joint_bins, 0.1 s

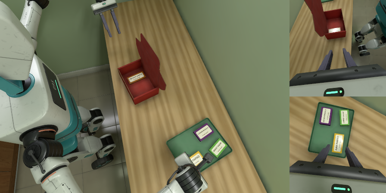R joints 96 78 -91 83 -90 75 1, 523 -526 928, 34 2 -94, 7 -100 0, 66. L joints 118 57 -112 77 -43 84 -73, 506 270 1035, -1 -57 -82, -100 2 0, 44. Torso joints 313. Base. Camera 353 -449 1685, 17 39 -91, 89 -46 -3

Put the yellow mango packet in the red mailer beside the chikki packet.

131 125 114 123 131 118 127 131 128 128 128 128 128 128 128 87 128 128 128 128
